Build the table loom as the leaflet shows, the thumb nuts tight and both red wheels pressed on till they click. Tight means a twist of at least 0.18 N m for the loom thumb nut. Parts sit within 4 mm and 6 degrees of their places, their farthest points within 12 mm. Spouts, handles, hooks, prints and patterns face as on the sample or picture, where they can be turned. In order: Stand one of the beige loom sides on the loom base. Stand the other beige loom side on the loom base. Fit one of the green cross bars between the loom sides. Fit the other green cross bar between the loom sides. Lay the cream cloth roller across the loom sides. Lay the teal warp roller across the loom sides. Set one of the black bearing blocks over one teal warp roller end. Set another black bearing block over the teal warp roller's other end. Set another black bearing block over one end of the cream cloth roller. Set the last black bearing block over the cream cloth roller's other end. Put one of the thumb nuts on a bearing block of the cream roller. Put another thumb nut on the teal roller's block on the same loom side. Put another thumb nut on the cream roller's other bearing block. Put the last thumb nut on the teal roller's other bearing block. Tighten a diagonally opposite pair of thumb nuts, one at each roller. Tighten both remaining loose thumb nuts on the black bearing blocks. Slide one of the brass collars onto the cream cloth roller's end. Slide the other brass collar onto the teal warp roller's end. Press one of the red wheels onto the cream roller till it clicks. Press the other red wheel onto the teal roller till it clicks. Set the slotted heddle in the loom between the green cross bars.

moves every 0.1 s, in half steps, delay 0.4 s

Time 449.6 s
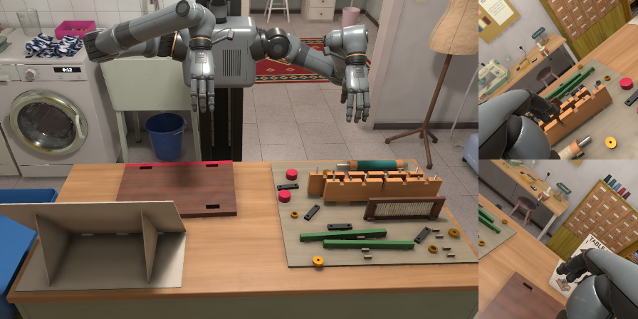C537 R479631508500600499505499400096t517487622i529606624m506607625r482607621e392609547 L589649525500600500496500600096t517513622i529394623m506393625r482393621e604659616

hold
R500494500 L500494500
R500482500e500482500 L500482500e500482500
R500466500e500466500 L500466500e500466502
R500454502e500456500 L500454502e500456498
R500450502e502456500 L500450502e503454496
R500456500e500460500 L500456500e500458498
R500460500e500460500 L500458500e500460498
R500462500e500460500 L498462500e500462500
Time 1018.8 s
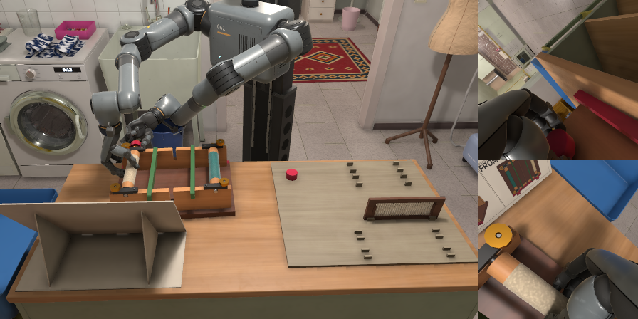C537 R418683487561579505422561491026t517525623i525568625m506568624r487542556e411621579 L415687521508505400596474506029t515476623i526431625m506430624r486457556e490624524

Lt505470490i499516495m500515494r500500499
Lt504474492i499515496m500513495
R500500500
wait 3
Rt505529490i499483495m500486495 Lt502479494i499511497m500510496r500500501
Rt502510498i499494499m500495499 Lt501493499i500504499m500504499r500500501
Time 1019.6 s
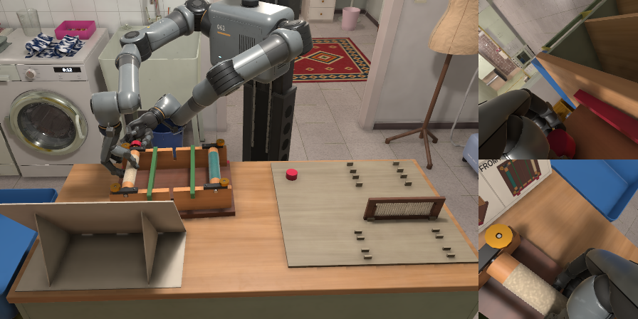C537 R418683487561579505421561491026t517525623i525568625m506568624r486543556e411621579 L415687521508505400596474506030t516476623i526430625m506430624r486457556e490624524

Rt500499500i500501500m500501500 Lt500501500i500499500m500499500r500500499
Rt500499500i500501500m500501500 Lt500501500i500499500m500499500r500500499
Rt500499500i500502500m500502500 Lt500501500i500498500m500498500
Rt500499500i500502500m500502500 Lt500502500i500498500m500498500
Rt500495500i501506500m500506500r500499502 Lt500506500i501494500m500494500r500501502
Rt500489500i501510499m500511500r500499505 Lt501512500i501490500m500488500r500502506
Rt500492500i501508499m500508500r500499505 Lt501509500i501492500m500491500r500502508
R500500500t500496500m500504500r500499505 Lt501505500m500496500r500501508
Ri500501500r500499505
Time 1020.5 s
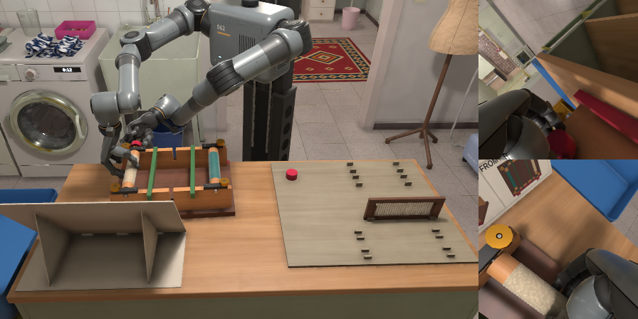C537 R418683487561579505421561491032t517522623i526571626m506571625r486543556e411621579 L415687521508505400596474506035t516479623i526428625m506427624r486457555e490624524

Rr500499505 Lt500499500r500500503
Lr500500502
hold
hold
R481476498
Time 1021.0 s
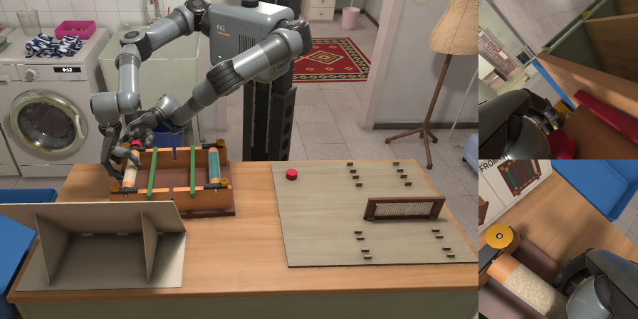C537 R418684487561579505421561491049t517514623i527580625m506580625r487541563e411621579 L415687521508506400596474506054t517489623i527419625m506418625r487459564e490624524

R461452499
R445440520498496507500
R437438544497490511500
R430440567494486516500
R430446583493484520500e433468595
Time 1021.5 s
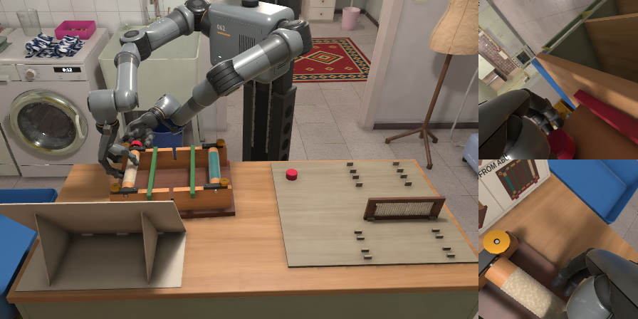C537 R415680486561579505421561491049t517514623i527579625m506580625r487541566e411620579 L415687521508506400596474506053t517488623i527419625m506418625r487459566e490624524

R432454591493482522500e440468601
R432458593491480523500e450470607
R437462594491480521500
R436464598493480522500
R436466598494480524500
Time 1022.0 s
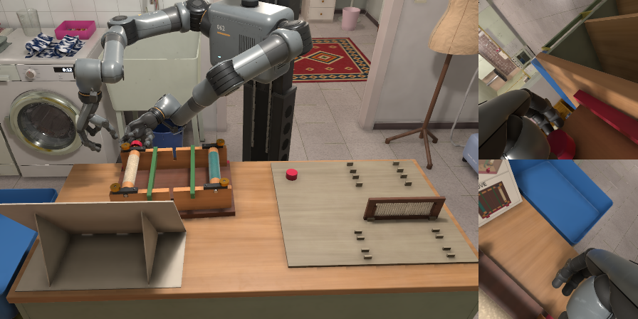C537 R396664503548588506415548479049t517514623i527579625m506580625r487541566e397612595 L415687521508505400596474506053t517488623i527419625m506418625r487459566e490624524

R438468600491480523500
R439474602491480523500
R438478602492480525500
R440484599491482523500
R446490591491484521500
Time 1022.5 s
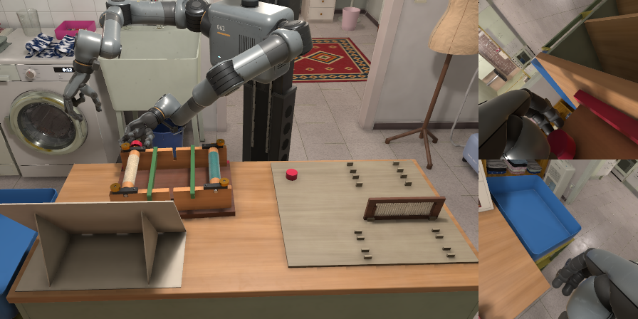C537 R377655529525597505412525459049t517514623i527579625m506580625r487541566e388605626 L415687521508505400596474506053t517488623i527419625m506418625r487459566e490624524

R463502567494488516500
R477512541498492509500
R488510517499496504500
hold
hold
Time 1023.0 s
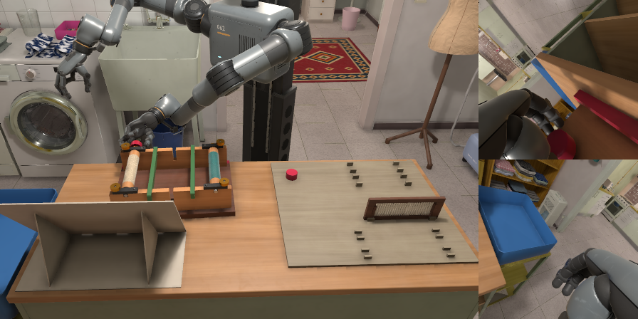C537 R362650553505600499417503444049t517514623i527579625m506580625r487541566e394595659 L415687521508505400596474506053t517488623i527419625m506418625r487459566e490624524

hold
hold
hold
L498500525
L496496550
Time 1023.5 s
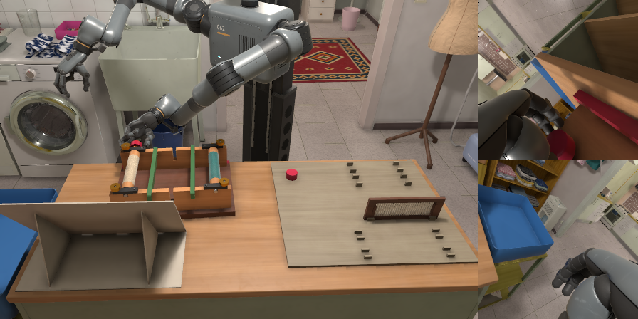C537 R358652559500600498420499440049t517514623i527579625m506580625r487541566e398592664 L415687521508506400596474506053t517488623i527419625m506418625r487459566e490624524

L495484557e491520523
L495468547e502524510
L498448527e503500495
L500430510
L499428515
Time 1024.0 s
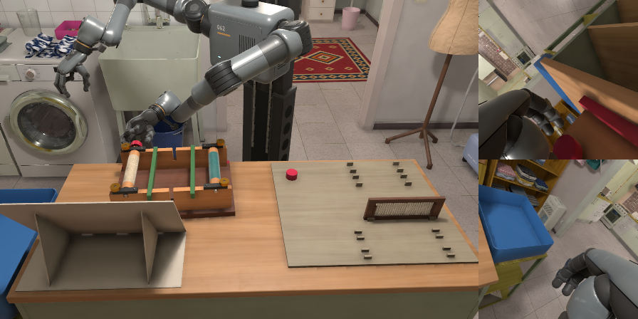C537 R358652559500600498420499440049t517514623i527579625m506580625r487541566e397592664 L415686528508506400596474506053t517488623i527419625m506418625r487459566e489625527

L497438528
L497452532
L498468527
L499484515
hold
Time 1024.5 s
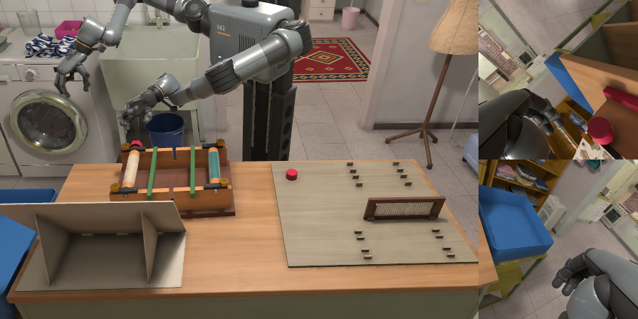C537 R358652559500600498420499440049t517514623i527579625m506580625r487541566e397592664 L414672535508506400597474506053t517488623i527419625m506418625r487459566e489624526

hold
hold
B500500501
B497500508
B492500522
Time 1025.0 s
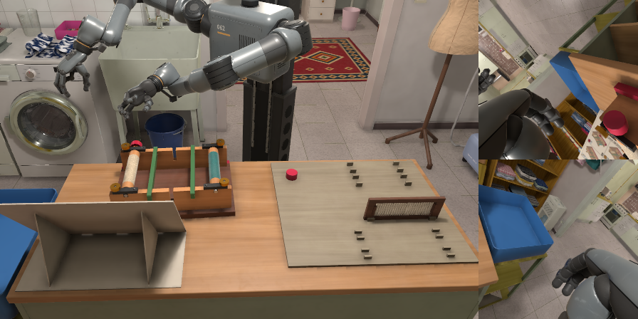C537 R358652559500600498420499441049t517514623i527579625m506580625r487541566e397592664 L413664540508506400596474506053t517488623i527419625m506418625r487459566e487621527

R504500499 B487500540
R505498497 L506498499 B483499554
B479499563
R504498497 L504500497 B477499568
B477498569
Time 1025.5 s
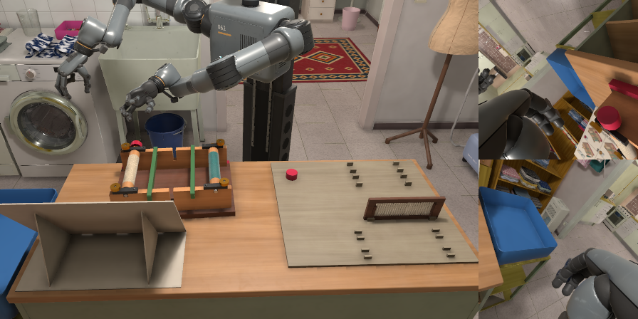C537 R361653554500600498422499437049t517514623i527579625m506580625r487541566e397592662 L417664538512505401596474510053t517488623i527419625m506418625r487459566e491621528

R500498502 L500498502 B478498568
B479499561
B483499549
L498500502 B487499537
R496502501 B492499523
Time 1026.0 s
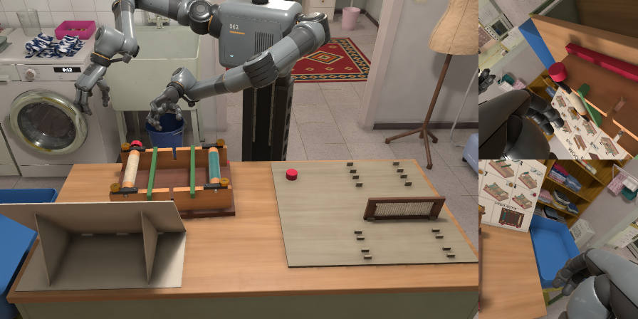C537 R385652530501600498438499422049t517514623i527579625m506580625r487541566e395592642 L443664526533505406592475531053t517488623i527419625m506418625r487459566e518621534

R496502501
R496502501 L496502501
hold
hold
R502498502 L502498500
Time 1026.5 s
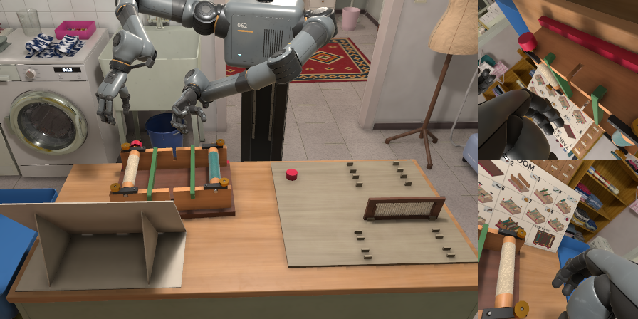C537 R407652516501600498453499412049t517514623i527579625m506580625r487541566e397592627 L465664522549505413585475547053t517488623i527419625m506418625r487459566e537621542

hold
hold
hold
R492484511 L523490496509498508500 B500500500
R483470525500502500500 L549482491521496516500
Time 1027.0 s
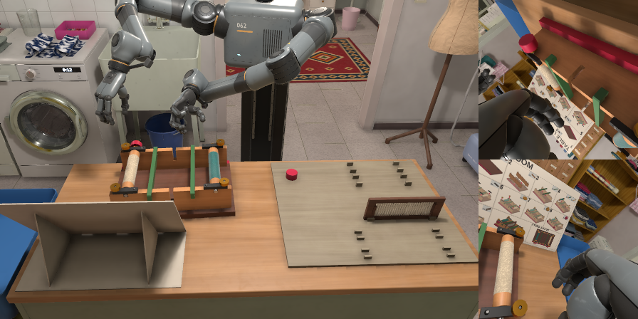C537 R406652516501600498452499412049t517514623i527579625m506580625r487541566e397592628 L464664522549505413585475546053t517488623i527419625m506418625r487459566e536621542

R468472549500506500500 L576488486532494525500
R456484567500508500500 L595498484537492530500
R454500570500508500500 L602506481539490532500e630514469
R456516561502506500500 L600512479541490532500e640514483
R470524539502504500500 L598518478542490533500e651516499
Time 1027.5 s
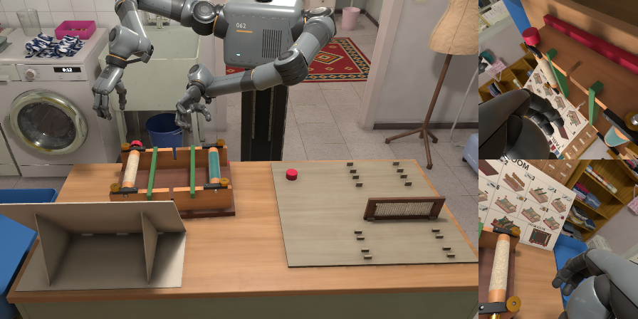C537 R403649520501600498451499413049t517514623i527579625m506580625r487541566e398590631 L471663521549519415586477545053t517488623i527419625m506418625r487459566e543621539

R486526520 L600522477542490533500e655516518
R495516507 L605524476541490532500e662504536
L607528476541490530500
L604530478541492530500
L604534478541492532500
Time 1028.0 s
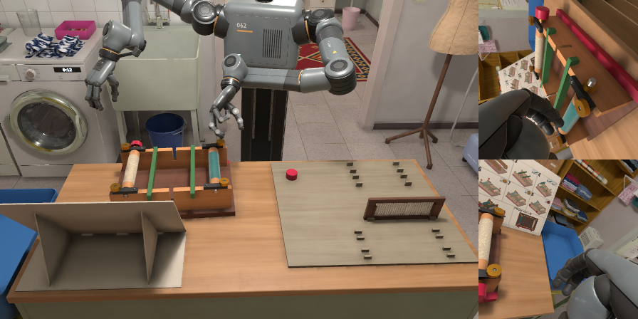C537 R392651535501600498446499416049t517514623i527579625m506580625r487541566e404580645 L498667517543564436588486545053t517488623i527419625m506418625r487459566e580625532

L604542478541490532500
L602548477541490532500e591444587
L596556476539492530500e563446572
L583560480533494527500e537458548
L554554486521494518500
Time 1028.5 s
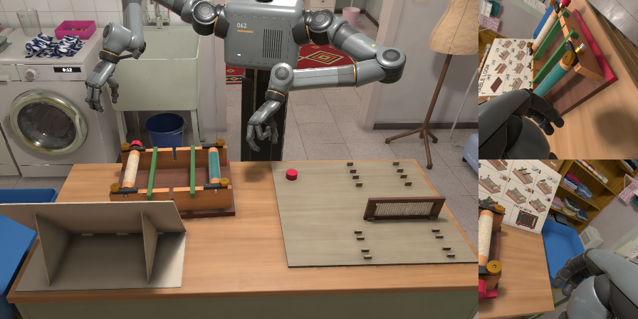C537 R392653536501600499446499416049t517514623i527579625m506580625r487541566e404580645 L526677512522593471587495549053t517488623i527419625m506418625r487459566e622622549

L526542491511496508500
L509524498
L502506500
L500500502500500500500
hold
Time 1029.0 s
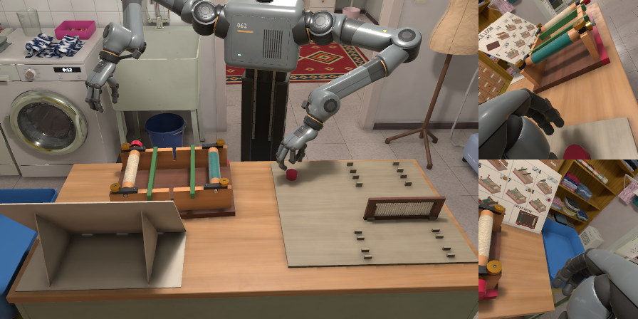C537 R392652535501600499446499416049t517514623i527579625m506580625r487541566e404580645 L546692509500600500584500554053t516488623i527419625m506418625r487459566e638611565

L500502500
L500512500
L500522500
L500530500500500502500
L500532500
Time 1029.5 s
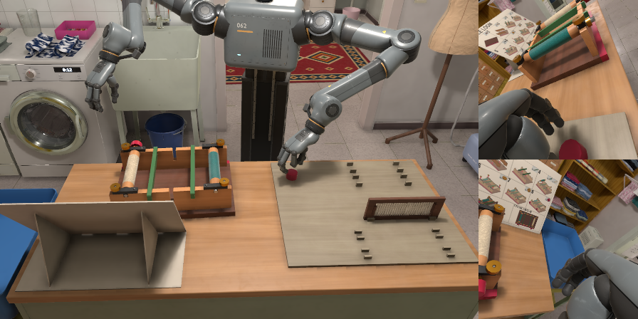C537 R392652536501600499446499416049t517514623i527579625m506580625r487541566e404580645 L547694509500600501584500554053t516488623i527419625m506418625r487459566e638612565

L500528500
L500522500
L500512502
R500500500
hold
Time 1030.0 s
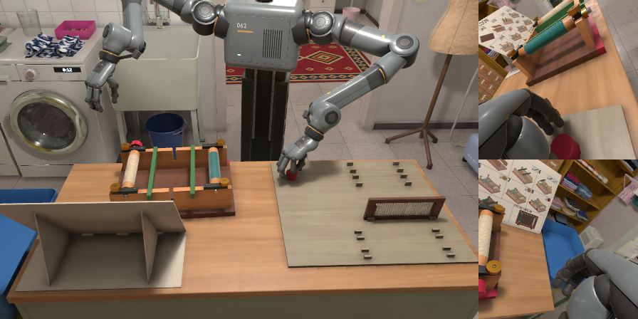C537 R392653535501600499446499416049t517514623i527579625m506580625r487541566e404580645 L547700509499600501584500554053t516488623i527419625m506418625r487459566e637616565

hold
Lt500497500i500503500m500503500
Lt500491500i499508500m500508500
Lt500488500i499512500m500512500
Lt500489500i499512500m500512500
Lt501500500i500501500m500501500
Lt501494499i500502499m500502499r500500499
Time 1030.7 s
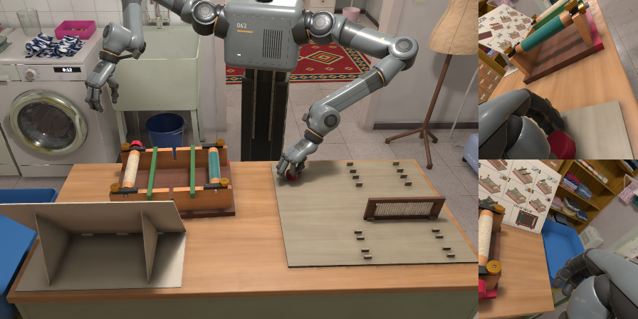C537 R392653535501600499446499416049t517514623i527579625m506580625r487541566e404580645 L547703509499600501584500554052t516488623i527419625m506419625r487459566e637618565

Lt501485496i500505498m500505497r500500497
Lt501480495i499509498m500509497
Lt501483496r500500497
Lt501482496i499511498m500511497r500500497
hold
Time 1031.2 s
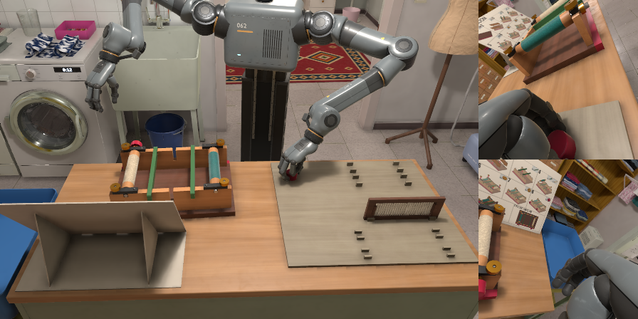C537 R392653535501600499446499416049t517514623i527579625m506580625r487541566e404580645 L547703509499600501584500554035t517479624i526429625m506428625r487459566e637618565

Lt501488498i499507499m500508498r500500497
Lr500500497
R502496498 L498496500
R514482492500492500500 L489478502496504497500t501487497m500507498r500499497
R527468485500480500500 L476460506491508492500
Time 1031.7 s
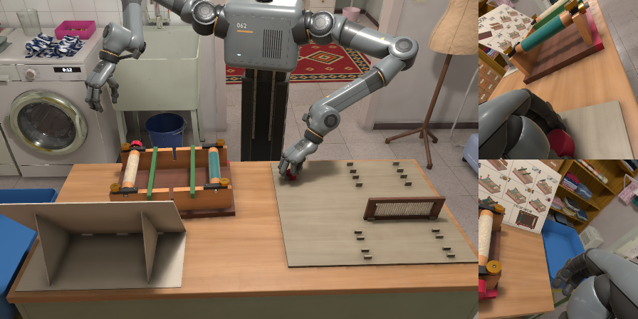C537 R392653535501600499446499416049t517514623i527579625m506580625r487541566e404580645 L547703509499600501584500554030t517476623i526431624m506429624r487459562e637618565

R546470474500466500500 L453446513481514482500
R564478464500456500500 L431440521472522474500
R569490459500452500500 L420440525467526471500r500499499
R572496455500448500500 L417446527465526471500
R572500455498448500500 L421454529467526471500
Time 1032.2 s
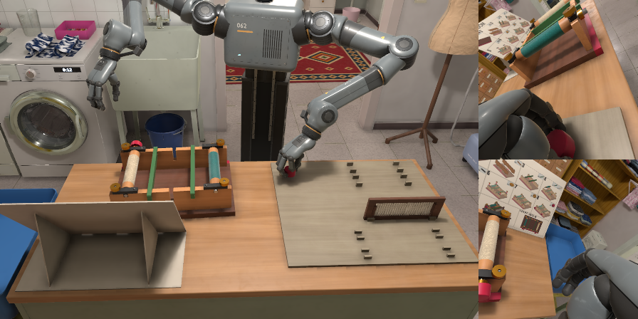C537 R395649534500600499452499412049t517514623i527579625m506580625r487541566e404580645 L544698509502600498586500551030t517477623i526431625m506429624r487458557e637617564

R574504457498450500500 L424456532467528471500e423516436
R573506459500450500500 L428460533467528471500
R573510459500448500500 L430464533467526471500
R571512459500448500500 L432468534467526471500
R571512459500450500500e495530430 L434472536467526471500
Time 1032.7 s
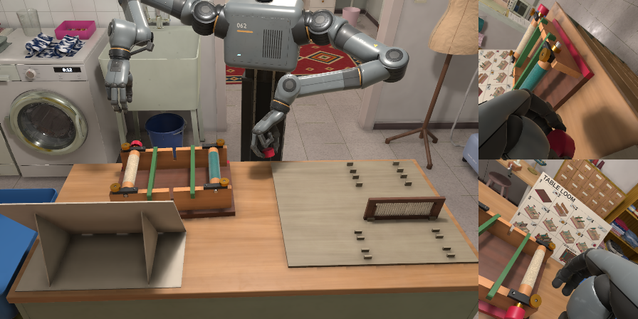C537 R414646523500600499497499400049t517514623i527579625m506580625r487541566e400585637 L524683515523591465594488532030t517477623i526431625m506429624r486457556e624624551

R573514459500450500500 L436476536467526471500
R573514459500450500500 L440480535467526471500
R573518459500450500500 L444486536467526471500
R573518459498448500500 L446492536467526471500
R573520459498448500500 L448500537467526471500e405478494
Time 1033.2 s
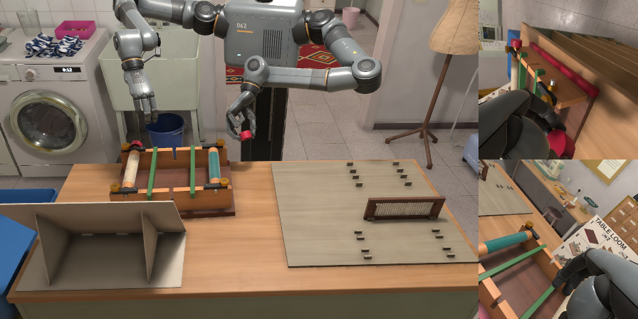C537 R434649511500600499544499410049t517514623i527579625m506580625r487541566e397595619 L505672523532566432594469514030t517476623i526431625m506429624r486457556e599626536

R572522457500450500500 L452508535467528471500
R574524457500450500500 L458522528469526471500
R573528459498450500500e555530415 L463538521472522474500
R573532459498450502500e565524417 L471560511478518479500
R573536459498450502500e577524417 L480574498484514487500t501486497
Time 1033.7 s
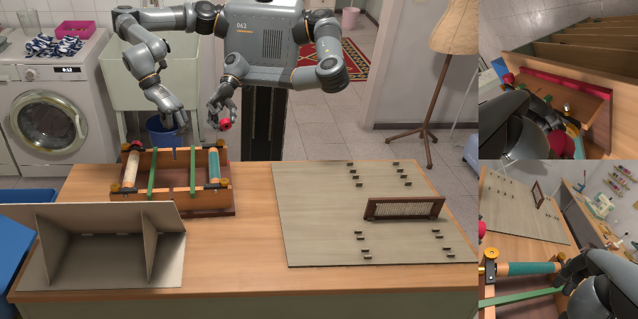C537 R455654500501600499581499442049t517514623i527579625m506580625r487541566e401605596 L489668532525532409584447505030t517476623i526431625m506429624r486457556e571622531

R569542461500452500500 L491566492491508492500
R562546465500458500500 L500546490496504497500t501484496i499508498m500509498
R543544478500472502500 L501524494t500486497i500507498m500508498
R521534488498486502500 Lt500487497m500507498
R505520497498494500500
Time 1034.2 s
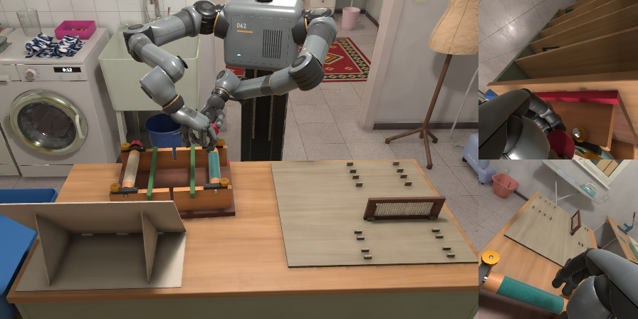C537 R475662489500600499599500486049t517514623i527579625m506580625r487541566e419614572 L479680536510504401572430505030t517476623i526431625m506429624r486457556e553623535

R500506502
hold
hold
R500514498 L503502494502502498500
R498528498 L504504493502504498500
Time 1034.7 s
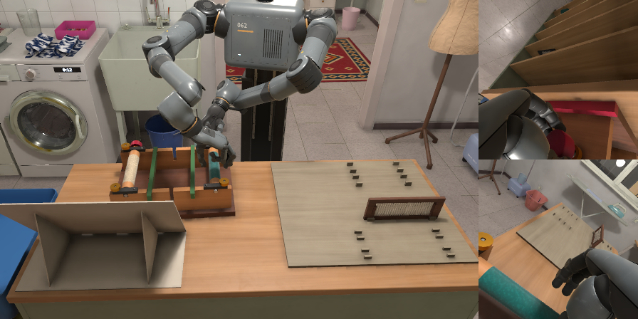C537 R485672483500600499599500510049t517514623i527579625m506580625r487541566e434619561 L479686534509502400571430505030t516476623i526431624m506429625r486457556e552626536

R498538500 L503502494500504500500
R500540500 L500500498
R500534500
R500526500
R500514502
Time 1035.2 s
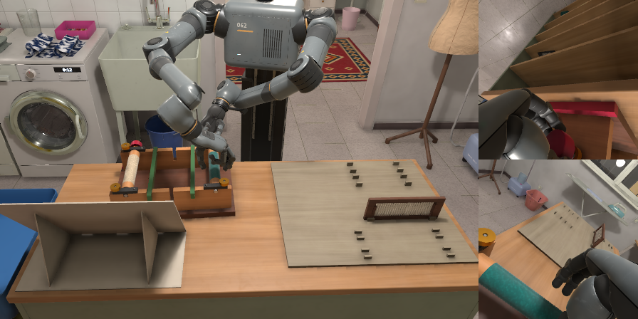C537 R484675483500600499599500510049t517514623i527579625m506580625r487541566e435620561 L480687534507503400570429503030t516476623i526431624m506429625r486457556e553625535

hold
Lt502487498i500506499
hold
Rt500503500i500497500m500497500
Rt500505500i500495500m500495500
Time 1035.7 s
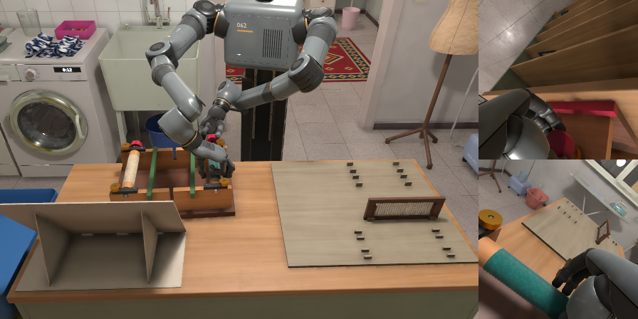C537 R484683483500600499599500510049t517514623i527579625m506580625r487541566e436624561 L480687533506503400571429503030t516476623i526431624m506429625r486457556e554625535

Ri500495500m500494500
Rt500504500i499494500m500494500
Rt500504500i499494500m500494500
Ri499494500m500494500
Rt500504500i499494500m500494500
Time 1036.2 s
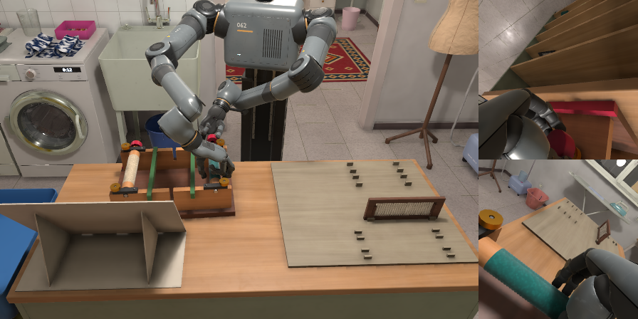C537 R484683483500600499599500510045t517516623i526577625m506577625r487541566e436624561 L480687533506503400571429503030t517476624i526430625m506429625r486457556e554625535

Rt500504500i500499500m500499500
Rt500504500
Rt500507499i500494499m500495498
Rt502521494i499486496m500487495r500500498
Rt503533487i498479493m500480491r500500497
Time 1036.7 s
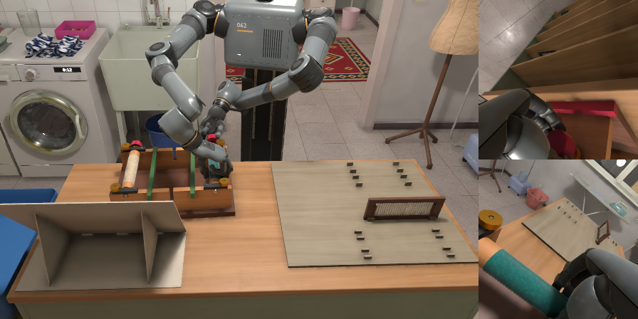C537 R484683483500600499599500510031t517522624i526569625m506569625r487541566e436624561 L480687533506503400571429503030t517476624i526430625m506429625r486457556e554625535

R500500500t504537485i498478492m500479491
Rt504537485i498478493r500500497
Rr500500497
hold
Rr500500497
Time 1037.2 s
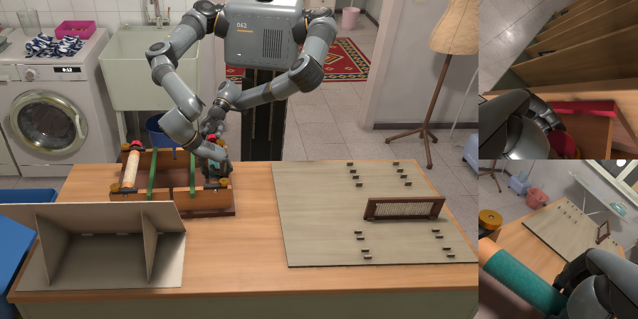C537 R484683483500600499599500510027t517525623i525568625m506568624r487541564e436624561 L480687533506503400571429503030t517476624i526430625m506429625r486457556e554625535

hold
L500500498498500500500
Ri498478492r500501497 L501500494
L499498494496502499500
L499498494
L501500494498500500500
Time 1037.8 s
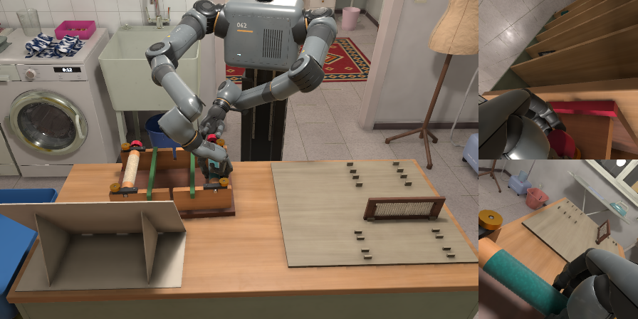C537 R484683483500600499600500510026t517525623i525567625m506568624r487541560e436624561 L480687533506503400571429503030t517476624i526430625m506429625r486457556e554625535

Rt505537484r500501499 L501500494
L501500494
L500500492
L500500490
L502500490
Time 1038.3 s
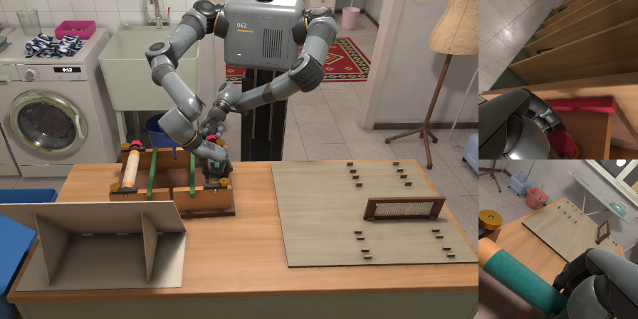C537 R484683483500600499600500510026t517525623i525567625m506568624r487542557e436624561 L480687531506500400570429504030t517476624i526430625m506429625r486457556e554624535

L502500490
L500500490
L500498492
R500500502 L501498496
R499500504 L501500496t500487497
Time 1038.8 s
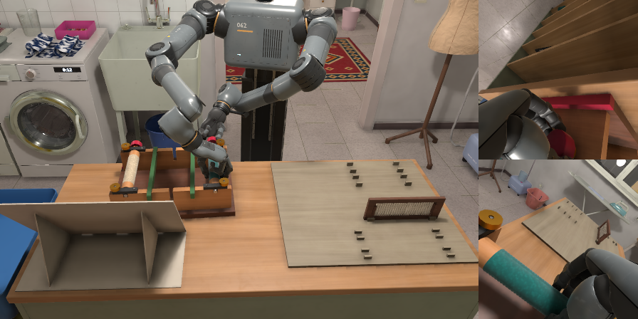C537 R484683483500600499600500510026t517525623i525567625m506568625r486543556e436624561 L480687529506500400570429504030t517476624i526430625m506429625r486457556e555624534

R499500506 L501500494
R498500508e489492506 L502500492t500486496m500508497
R500500510 L502500490t501484496i500508498m500509497
R498500512 L502498488t501482495i500509498m500510497
R500500512 L503498486t502481495
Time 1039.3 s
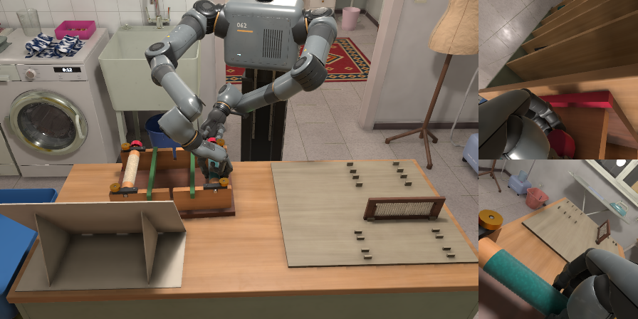C537 R484683483500600499600500510026t516525623i525567625m506568625r486543556e436624562 L480687527506500400570429504030t516476624i526431625m506429624r486457556e556623534

R500500500500500500500 L500500500500500500500
R500500500
R500498502500498500500
R500500502
hold
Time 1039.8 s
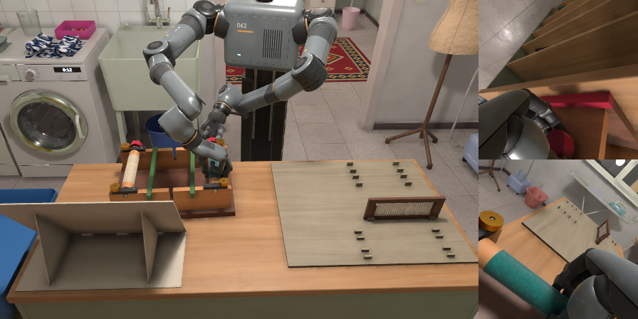C537 R484683484500600498600500509026t516525623i525567625m506568625r486543556e434623562 L480687528505501400570429503029t516476623i526431624m506429624r486457556e556623534

hold
hold
L500498498498498500500t504470490i499515496m500516494r500500501
Rt507537485m500480492 Lt504465486i499518494m500519492
Lt505463485i499519494m500521492
R499500504 L501498496
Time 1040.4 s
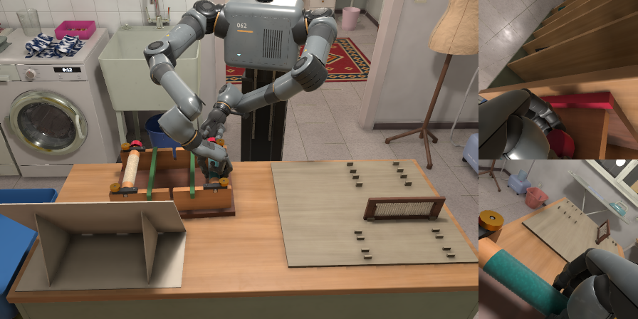C537 R484683483500600498600500510026t516525623i525567625m506568625r486543556e435623562 L480687528505501400570429503029t516476623i526431624m506429624r486457556e556623534

R498500508 L501498494r500500499
R498500510 L502498490
R500500512 L502500488
R499502514 L503500484
R499502516 L502498482
R498502518t505537485m500480491 L502498478
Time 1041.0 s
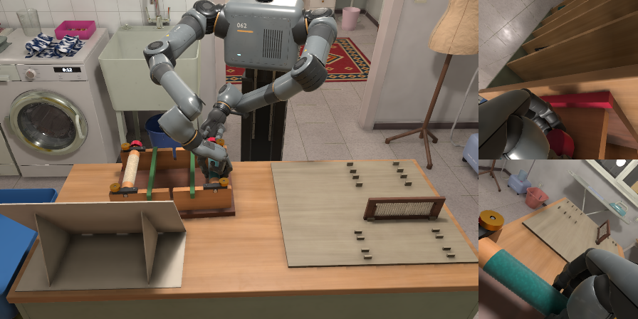C537 R484683484500600498600500510026t516525623i525567625m506568625r486543556e434623562 L480687528505500400570429504028t516475623i525432624m506429624r486457557e556623534

R500500502500500500500 L500500502500500500500
R498500500502498500500
hold
R500500500
hold
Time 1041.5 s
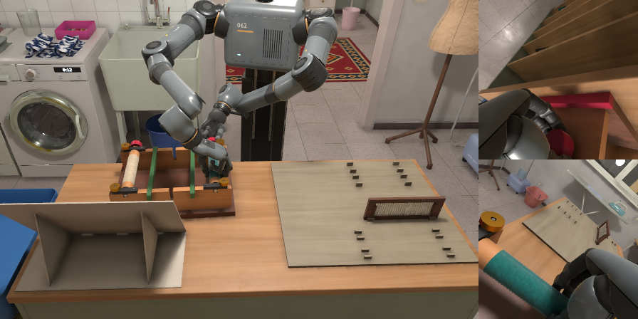C537 R484683484500600497600500509026t515525623i525567625m506568625r486543556e432623563 L480687528505501400571429503028t516475623i525432624m506430624r486457556e556623534

hold
hold
L500498500498498500500m500519492
R500500498502500500500 L500498498t504471490i499515496m500516494r500499500
Lt503474492i499513497m500514495
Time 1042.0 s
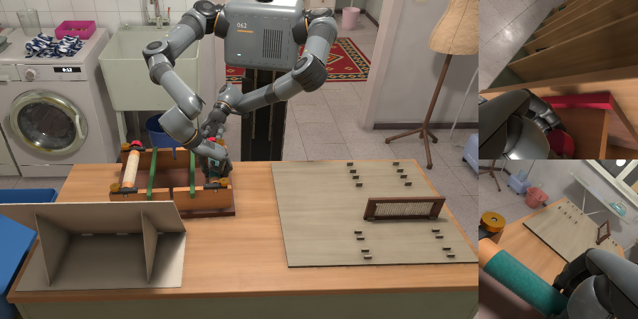C537 R484683484500600498600500510026t515525623i525567625m506568625r486543556e434624563 L480687528505501400571429503028t516475623i525432624m506430624r486457556e556623534

R500500498
R500500498 Li499514496
R498500498 Lt503472491i499515496m500515495
L500500500t504468488i499517495m500517494
Lt504464486i499518494m500519493r500501500
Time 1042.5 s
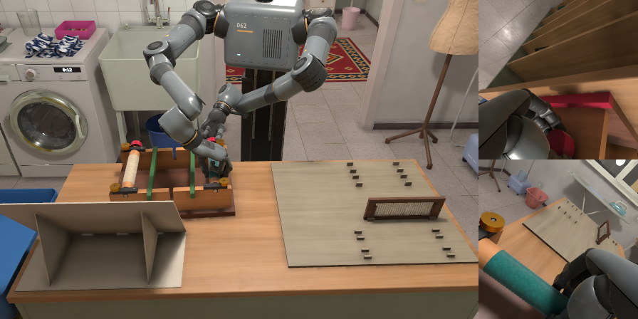C537 R484683484500600499600500509026t515525623i525567625m506568625r486543556e434623562 L480687528505500400570429504028t516475623i526431624m506429624r486457556e556624534

Lt504465486
Lt503472491i499515496m500515495
Lt504468488i499516495m500517493
Rt502529490i499484495m500484494 Lt503474491i499513496m500514495
R500500500t501510498i500494499m500494498 Lt501491498i500505499m500505499
Rt500499500i500501500m500501500 Lt500501500i500499500m500499500
